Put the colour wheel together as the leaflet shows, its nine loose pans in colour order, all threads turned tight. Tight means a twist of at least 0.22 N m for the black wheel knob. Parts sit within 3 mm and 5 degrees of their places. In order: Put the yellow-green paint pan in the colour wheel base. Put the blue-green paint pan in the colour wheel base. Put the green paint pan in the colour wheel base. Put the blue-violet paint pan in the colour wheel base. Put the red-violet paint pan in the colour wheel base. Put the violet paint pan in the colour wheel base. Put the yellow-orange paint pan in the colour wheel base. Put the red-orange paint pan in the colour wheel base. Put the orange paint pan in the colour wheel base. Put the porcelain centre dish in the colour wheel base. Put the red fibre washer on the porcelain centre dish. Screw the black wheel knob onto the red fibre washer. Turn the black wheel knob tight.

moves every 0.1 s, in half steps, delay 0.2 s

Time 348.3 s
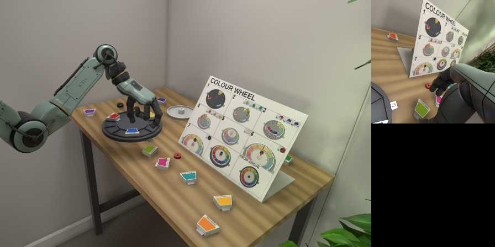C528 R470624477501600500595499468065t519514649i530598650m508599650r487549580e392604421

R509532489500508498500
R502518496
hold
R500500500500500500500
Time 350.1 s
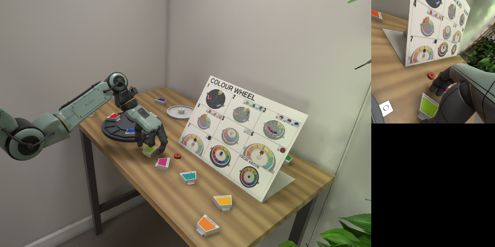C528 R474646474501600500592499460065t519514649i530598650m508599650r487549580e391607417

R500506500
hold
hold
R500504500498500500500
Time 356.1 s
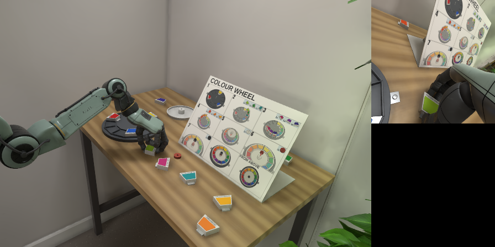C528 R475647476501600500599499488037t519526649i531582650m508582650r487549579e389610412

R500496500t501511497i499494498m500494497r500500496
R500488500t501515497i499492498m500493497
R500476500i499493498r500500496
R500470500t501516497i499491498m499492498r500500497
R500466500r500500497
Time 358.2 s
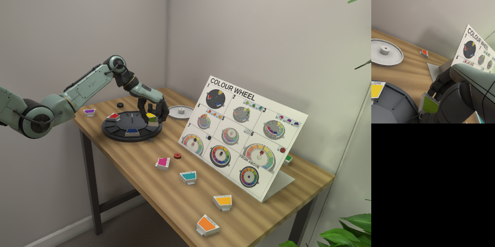C528 R475632509510599500599490505035t519527649i531581650m508581650r486552568e393596432

R497520548504492494500
R500524522
R498518506502498498500
R500506502
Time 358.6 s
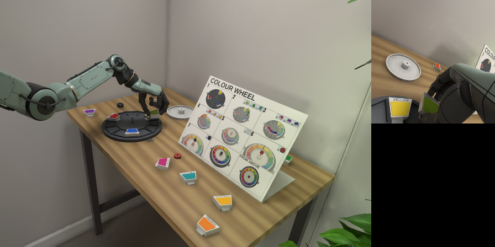C528 R474634527517599502597483515035t519527649i531581650m508581650r486552568e393588442

hold
hold
R500512498
R500524498
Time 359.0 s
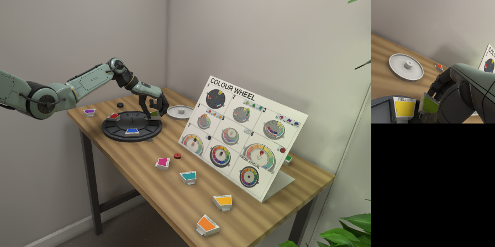C528 R474636528518598503597482515035t519527649i531581650m508581650r486552568e393588442

R500526498
R500520500
R498514498
R496508498500500502500
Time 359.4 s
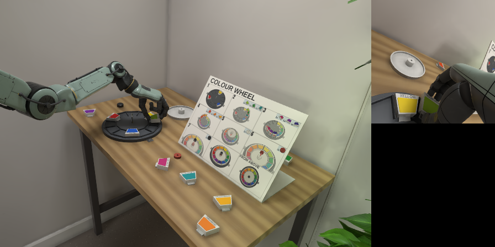C528 R474640528518598503597482515035t519527649i531581650m508581650r486552568e393589442

R492502499
R492500499498500504500
R494504500499500508500
R498504500497500512500
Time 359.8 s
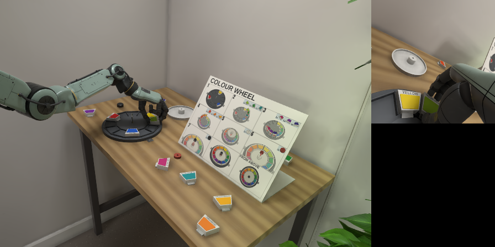C528 R473642527517599503597483515034t519528649i531581650m508582650r486552568e393589441

R502506500497500514500
R506506502497500516500
R506508500497500514500
R506506500499500512500
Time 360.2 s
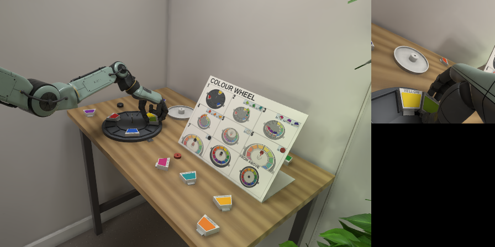C528 R472643527507600501598492516035t519528649i531581650m508582650r486552568e397584444

R504506500
hold
hold
R500502500t502511498i499494499m500494498
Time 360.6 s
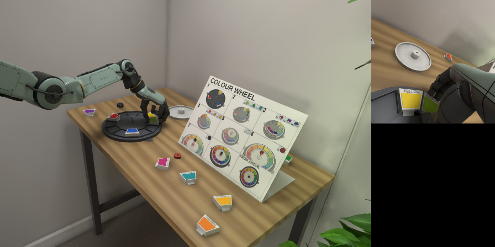C528 R473643527500600500599500516035t519528649i531581650m508582650r486552568e399581445

Rt501504499i500498499m500498499
Rt500499500i500501500m500501500
R500500500
Rt500499500i500501500m500501500
R500496500t500499500m500501500
R500486500t500497500i500503500m500503500
R502474496500502500500t500493500i500507500m500507500r500499503
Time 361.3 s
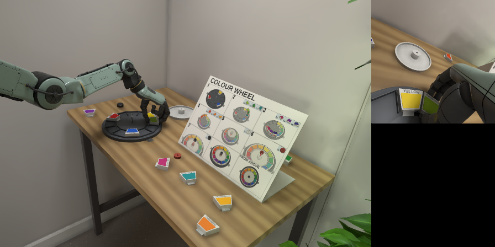C528 R473643527500600500599500516039t519526649i531583650m508584650r486552568e399581445

R509462479500510500500t500491500i500510500m500510500r500499506
R519458457500520500500t500490500i500511500m500511500r500499506
R531468424500534500500t500490500i500511500m500511500r500499506
R543484397498546498500t500490500i500511500m500510500r501498505
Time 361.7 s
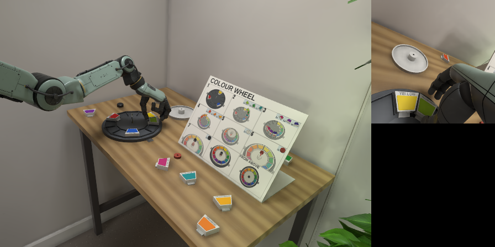C528 R474638525500600500599500512051t519520649i531590650m508590650r486551571e399583444

R548494386498552498500t500489500i500511500m500510500r501498505
R548496382498554500500t500493500m500508500
R548496382498554500500
R550498384498552498500
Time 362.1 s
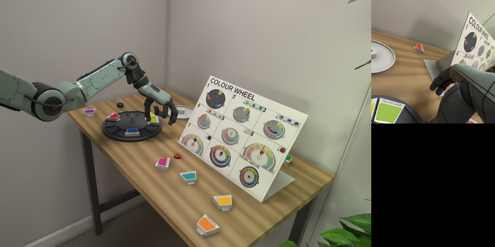C528 R482633505501600500598499481078t519507649i531604650m508604650r487549578e401588437

R550498384498552498500
R550498384496552500500
R552500384496552500500
R552502386496552498500
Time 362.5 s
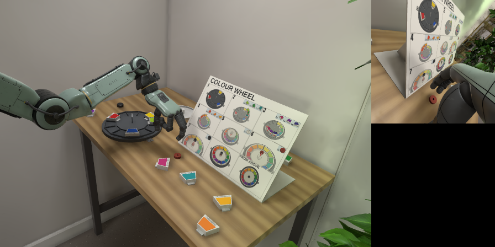C528 R494633477502600500580498440085t519503649i531608650m508609650r487548580e409590429

R550504386496552498500
R548504388498552500500
R543508401498546500500
R536514419498536500500
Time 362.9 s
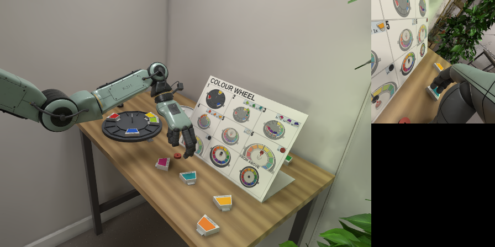C528 R505633452502600498551497414086t519503649i531608650m508609650r487548580e419585423

R522522448498524500500
R512524473498512498500
R503516492498504498500
hold
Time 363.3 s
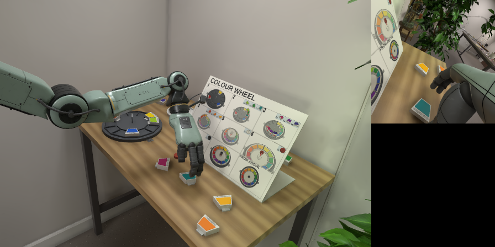C528 R511637437501600497529497404086t519503649i531608650m508609650r487548580e426580420

R500500500
hold
R500502500t501502500i500499500m500499500
R498512500t501506500i500496500m500495500
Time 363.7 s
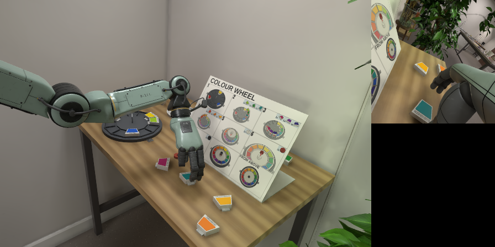C528 R512639436502600496528496404086t519503649i531608650m508609650r487548580e426580420

R498524500t500509500i500492500m500492500
R498532500498500502500t500511500i500490500m500489500
R500532500t500511500i500489500m500489500
R500522500t500510500i500489500m500489500
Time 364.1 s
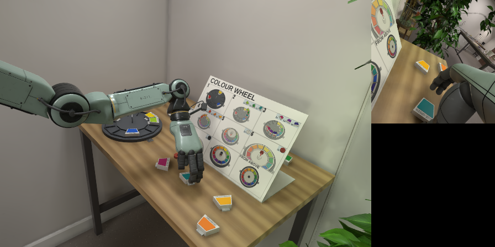C528 R512642436501600496528496404073t520510649i531602650m508602650r487548580e426580420

R500514500t500509500i500489500m500489500
R498508500t500509500i500489500m500489500
Rt500509500i500489500m500489500
R500500500t500510500i500494500m500494500
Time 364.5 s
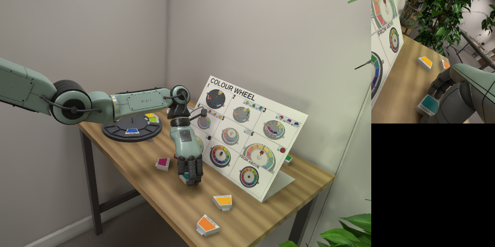C528 R511647436501600495528495404043t520524649i531586650m508586650r487548580e427578420

Rt500499500i500499500m500497499
Rt500505499i499498499m500495498r500500499
Rt501511497i499494498m499492496r500500496
Rt501516496i499493498m499491496
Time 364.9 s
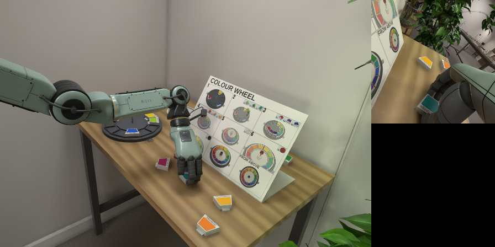C528 R511647436501600495528496404039t519525649i531582650m508584651r487548580e427578420

Rr500500496
R500494500t501517497i499493499m500489497r500500497
R500486500r500500497
R500478500t502516497r500500497
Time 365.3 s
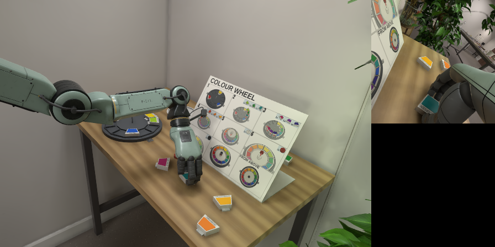C528 R511647436501600496528496404037t519526648i531581650m508584650r487548575e427579420

R500472500i499492498r500501497
R500466500
R500468500r500501497
R500480500
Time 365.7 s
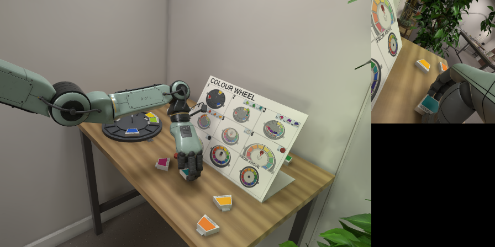C528 R511641436501600496528496404036t519526649i531580650m508584651r487549571e426580420

hold
Rr499502499
hold
R498496500500498500500
R495486508502488500500
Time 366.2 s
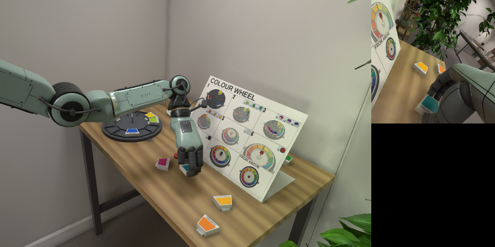C528 R511639436501600496528496404036t519526649i531580650m508584651r486551568e426580420

R487476519502474500500
R480480525502462500500
R474490532502452500500
R473496538502444500500
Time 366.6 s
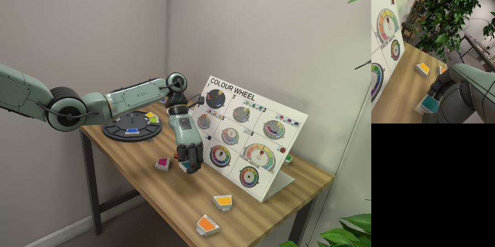C528 R510636438501600497538496407036t519526649i531580650m508584651r486552568e423584419

R471496540502438502500
R469498542502436502500
R469498542502436502500
R469498542502436502500
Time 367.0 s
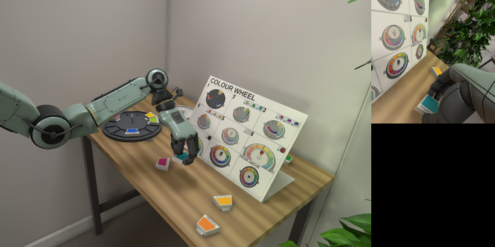C528 R505634446501600499572498431036t519526649i531580650m508584651r486552568e411597415

R471498544502436502500
R471498544502436504500
R471498544502436504500
R471498544502436504500
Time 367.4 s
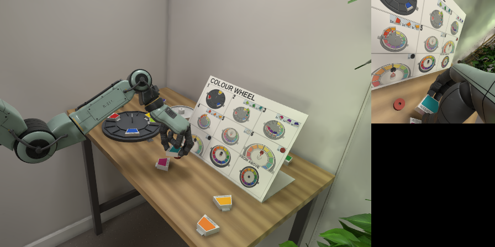C528 R498633456500600499596499473036t519526649i531580650m508584651r486552568e403604410

R471496544502436504500
R471496542500436504500
R471498542500436504500
R471498544500436504500
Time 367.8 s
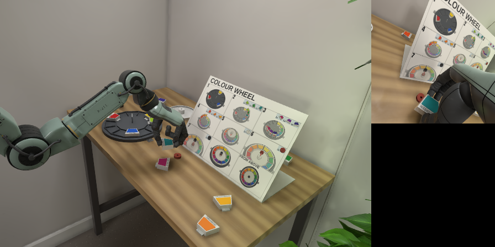C528 R490632467498600499596502528036t519526649i531580650m508584651r486552568e400607407

R473498544500436504500
R471498544500436504500
R471498544498436504500
R471498544498436504500
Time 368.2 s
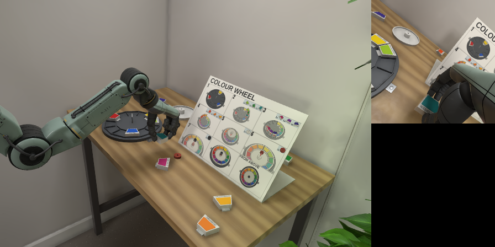C528 R484632476498600496571505570036t519526649i531580650m508584651r486552568e403605408

R471498544498436504500
R469500544498436504500
R469500544498436504500
R469498544496436502500
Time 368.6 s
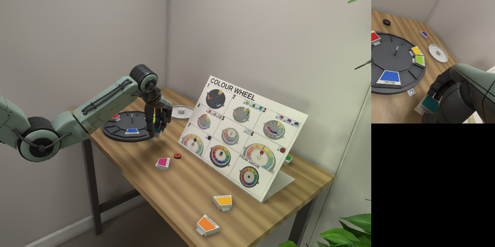C528 R477632486499600493529507595036t519526649i531580650m508584651r486552568e409600413

R471498542496436502500i499493498m499488495r500500499
R471500542496438502500
R471500542496438500500
R473504538498442500500
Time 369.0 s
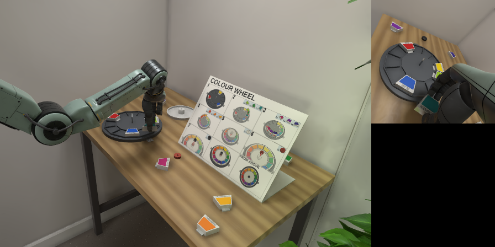C528 R471632495502599490481511598036t519526649i531580650m508583651r486552568e415589422

R474508534498448500500
R482518525498462500500
R487522517500476500500
R494516506500488500500
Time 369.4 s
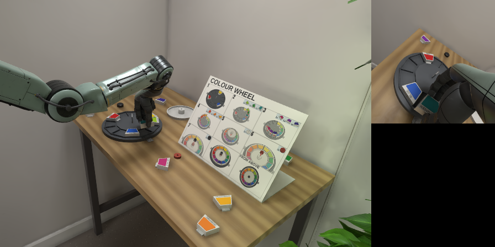C528 R466633502507599489446513583036t520526649i530580650m508583651r486552567e419580430

R498504502
hold
hold
R500512500502500496500
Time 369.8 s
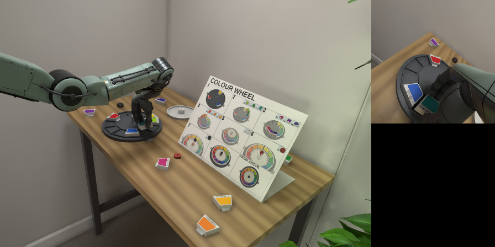C528 R464636505508599489436513576036t520526649i530580650m508583651r486552567e420575433

R502524500502498496500
R500526500
R502518500502500498500
R498512502
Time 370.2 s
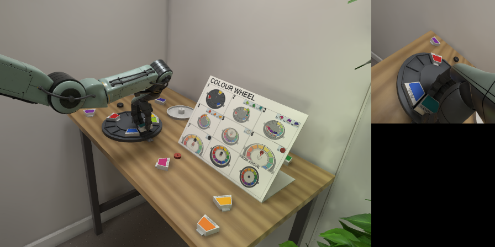C528 R464640505510599490436514576036t520526649i530580650m508583651r486552567e419577433

R496508504
R496502506
R494502506502500504500
R496500504506500506500
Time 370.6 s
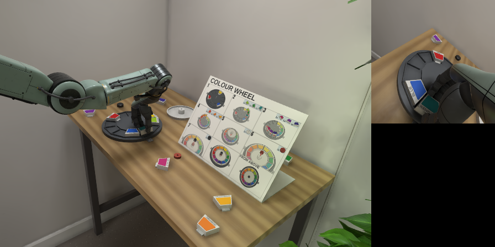C528 R464643505511599491436514576036t520526649i530580650m508583651r486552567e418577433

R502502498511500507500
R504502496513500509500
R504502496511500509500
R504504494511500509500
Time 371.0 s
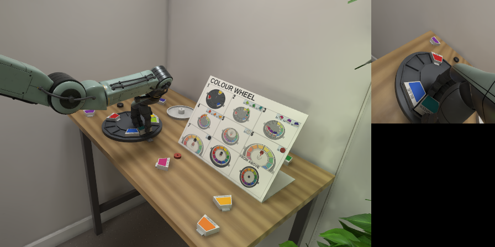C528 R463643506507600495436508576036t520526649i530580650m508583651r486552567e419577432

R504504496511500507500
R504502496
hold
hold
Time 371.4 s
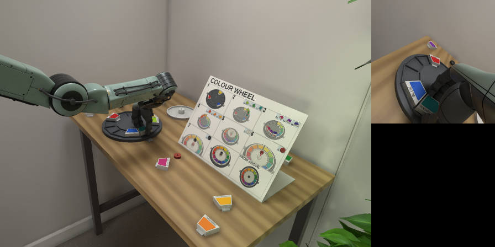C528 R464644506500600504435497576036t520526649i530580650m508583651r486552567e422577429

Rt500508499i500497499m500494498
Rt499500500i500499500m500500501
Rt500499500i500501500m500501500
R500500500
R500498500t500499500i500501500m500501500
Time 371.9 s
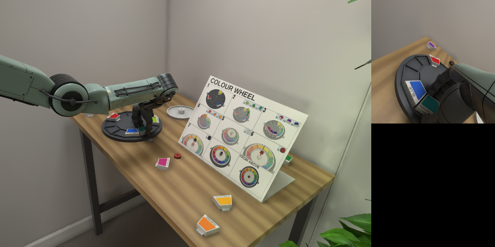C528 R464643505500600504435497576038t519525649i531581650m508584651r486552567e422577429

R500496500t500499500m500502500
R500486500t500495500i500505500m500505500r500500501
R500474498500502502500t500492500i500511500m500509499r500498506
R506456498500510502500t500490500i500513500m500510499r501497508
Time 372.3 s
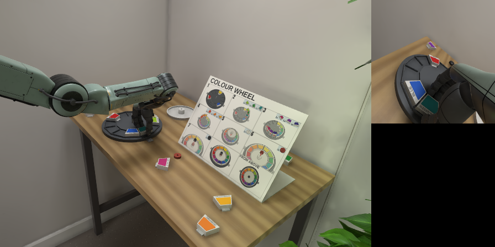C528 R464643505500600504436497576041t519524649i531583650m508585651r486552567e422577429

R512442495498520500500t500490500i500512500m500511499r501497508
R522434492498536498500t500492500i500509500m500509500r500499506
R530432492498548500500t500496500r500500504
R533432490498556500500t500499500r500500503
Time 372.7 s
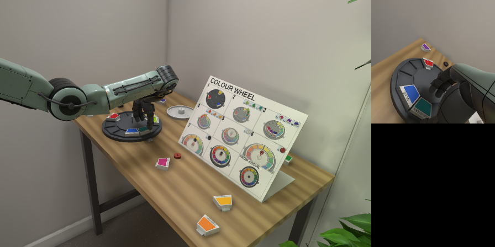C528 R466632505500600503445497583066t519513649i531598650m508598650r487548576e420582425

R539432489498560500500
R539432489498562500500
R537432489496562500500
R537434489496560500500
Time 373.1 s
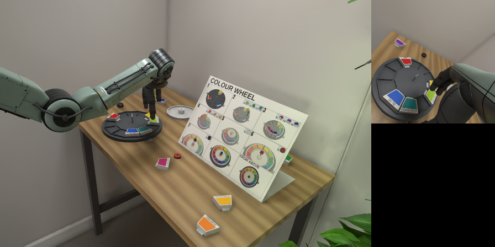C528 R473619503502600502479498598072t519510649i531601650m508602650r487548579e418586422

R539434489498560500500
R539432489498560500500
R539432489496562500500
R539432489496562500500
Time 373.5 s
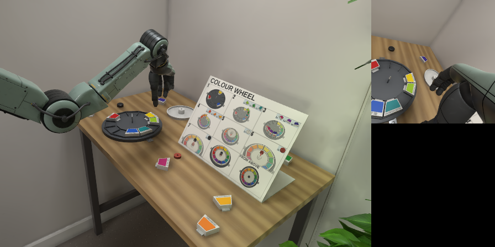C528 R481604500501600500526500597072t519510649i531601650m508602650r487548580e418586423

R539430489498560500500
R537430489498560502500
R539430489496562502500
R539430489496562502500
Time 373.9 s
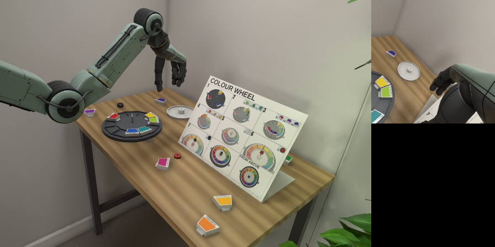C528 R491587497498600499571502570072t519510649i531601650m508602650r487548580e421578429

R539432489496560502500
R539432489498560502500
R539430489498562502500
R539430487498560502500
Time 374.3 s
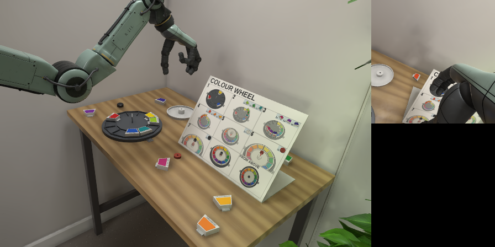C528 R499574495495600499593505535072t519510649i531601650m508602650r487548580e424567435

R537432487498558502500
R533440490498552502500
R528448492498546502500
R524458492500538500500
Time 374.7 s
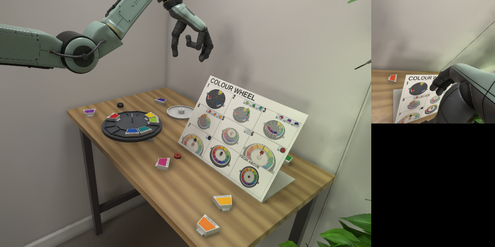C528 R508557492492600502598508485072t519510649i531601650m508602650r487548580e430542442

R518464495500530500500
R512478497500518500500
R506490498500508500500
hold
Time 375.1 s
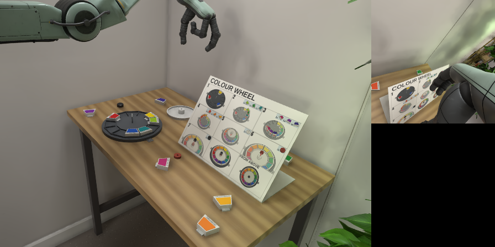C528 R513548490492600504591509459072t519510649i531601650m508602650r487548580e431524444

hold
R500502500500498498500i500501500
R497510490498494498500t500497500i500503500m500503500
R496524478498490496500
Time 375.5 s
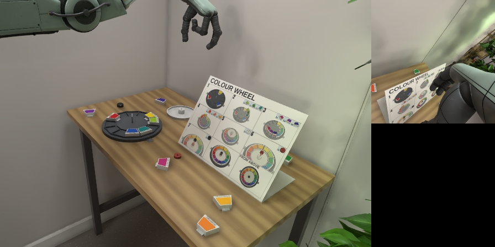C528 R513548490492600505590509457072t519510649i531601650m508602650r487548580e431524444

R498534468498486496500
R497540462498482496500
R493544454496480496500
R488548447496478494500
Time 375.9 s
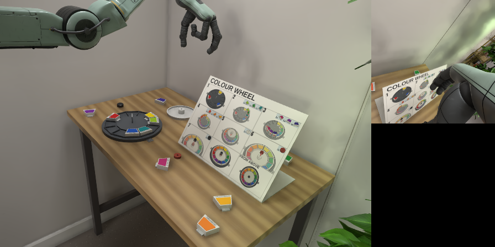C528 R513553485495600503594506465077t519508649i531604650m508605650r487548580e431542440

R486550443498478494500
R484554437498476496500
R479558431498474496500
R477560423498472496500
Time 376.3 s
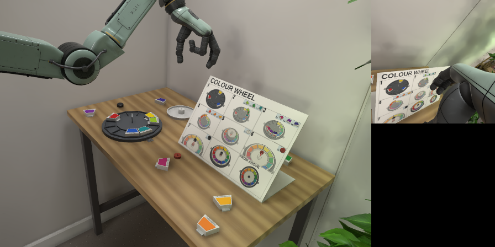C528 R510564473500600500598500482078t519508649i531604650m508605650r487548580e429565432

R470564414496470498500
R465568404496468498500
R461568403498466498500
R459566403500466500500
